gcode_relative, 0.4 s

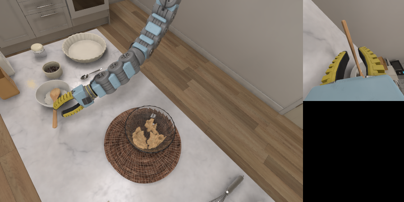R 805 -210 107, 78 -54 -32, 2 -48 88, 31. Base. Camera 983 197 720, -55 -12 -83, -40 91 13

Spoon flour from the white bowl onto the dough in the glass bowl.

G91 G1 X13.7 Y-12.1 Z-7.3 A-0.2 B-0.5 C-0.1 S29.6
